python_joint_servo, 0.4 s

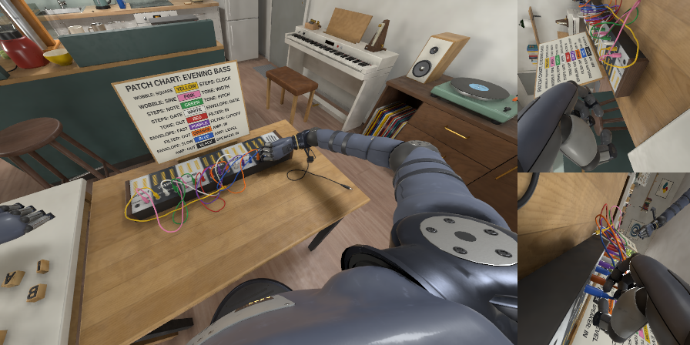R joints 58 56 -81 70 -17 53 -2, 612 -247 84, 78 50 -38, -54 84 0, 3, tips 17 34 105, 18 60 107, 6 44 68, -10 41 62, -21 39 56. L joints 2 102 -27 105 -18 24 42, 507 438 176, 70 12 -71, -18 98 -1, 11, tips 17 -28 106, 17 -65 108, 6 -44 74, -10 -40 66, -22 -40 60. Torso joints 660. Base. Camera 121 -29 605, 58 -24 -78, -38 -93 0
right.servo_j([1.013, 0.973, -1.419, 1.230, -0.289, 0.925, -0.030])
right.gripper.move(0.003)
right.move_thumb(0.017, 0.034, 0.105)
right.move_index(0.018, 0.060, 0.107)
right.move_middle(0.006, 0.044, 0.068)
right.move_ring(-0.010, 0.041, 0.062)
right.move_little(-0.021, 0.039, 0.056)
left.servo_j([0.037, 1.782, -0.469, 1.831, -0.317, 0.416, 0.735])
left.gripper.move(0.011)
left.move_thumb(0.017, -0.028, 0.106)
left.move_index(0.017, -0.065, 0.108)
left.move_middle(0.006, -0.044, 0.074)
left.move_ring(-0.010, -0.040, 0.066)
left.move_little(-0.022, -0.040, 0.060)
torso.move(0.660)
base.move(0.000, 0.000, 0.000)

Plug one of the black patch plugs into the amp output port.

right.servo_j([0.993, 1.058, -1.410, 1.320, -0.292, 0.921, -0.051])
right.gripper.move(0.011)
right.move_thumb(0.017, 0.028, 0.106)
right.move_index(0.018, 0.065, 0.108)
right.move_middle(0.006, 0.044, 0.074)
right.move_ring(-0.010, 0.041, 0.064)
right.move_little(-0.021, 0.039, 0.059)
left.servo_j([0.040, 1.781, -0.473, 1.832, -0.316, 0.415, 0.732])
left.move_thumb(0.018, -0.028, 0.107)
